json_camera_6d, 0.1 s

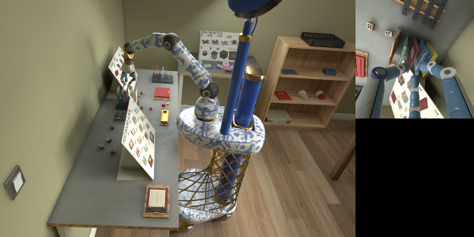R -349 -253 1741, -19 74 65, -97 -25 -1, 22, tips 0 -19 147, 17 10 147, -16 9 147. Base. Camera 1060, 7 -81 -59
{"arm": {"position": [-0.349, -0.253, 1.741], "rotation": [-0.152, 0.631, -0.761, -0.969, -0.246, -0.010], "gripper": 0.022, "thumb": [0.000, -0.019, 0.147], "index": [0.017, 0.010, 0.147], "middle": [-0.016, 0.009, 0.147]}, "base": [0.000, 0.000, 0.000]}

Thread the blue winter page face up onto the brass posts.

{"arm": {"position": [-0.378, -0.263, 1.782], "rotation": [-0.066, 0.644, -0.762, -0.979, -0.190, -0.076], "gripper": 0.022, "thumb": [0.000, -0.019, 0.147], "index": [0.017, 0.009, 0.147], "middle": [-0.016, 0.009, 0.146]}, "base": [0.000, 0.000, 0.000]}
